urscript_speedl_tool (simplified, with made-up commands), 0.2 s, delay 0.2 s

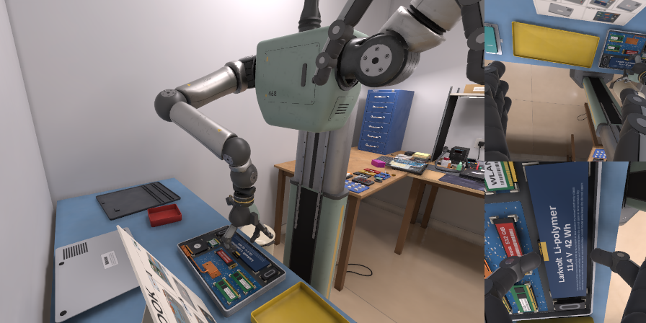R 17 445 594, 3 100 2, 80 -3 60, 55, tips 0 -37 135, 23 98 134, 0 36 137, -23 95 136. L 151 -31 254, 0 100 0, -64 0 77, 126, tips 0 76 145, 23 -74 147, 0 -74 147, -23 -74 147. Base. Camera 482, 1 28 96, 100 -3 0

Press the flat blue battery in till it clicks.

right: speedl(in_tool([0.000, 0.000, 0.000, 0.00, 0.00, 0.00]), a=5)
right: rq_move(149)
right: set_thumb([0.000, 0.017, -0.018])
right: set_index([0.000, 0.004, -0.005])
right: set_middle([0.000, -0.014, -0.020])
right: set_ring([0.000, 0.000, 0.000])
left: speedl(in_tool([0.000, 0.000, 0.000, 0.00, 0.00, 0.00]), a=5)
left: rq_move(0)
left: set_thumb([0.000, 0.000, 0.000])
left: set_index([0.000, 0.000, 0.000])
left: set_middle([0.000, 0.000, 0.000])
left: set_ring([0.000, 0.000, 0.000])
set_base([0.000, 0.000, 0.00])
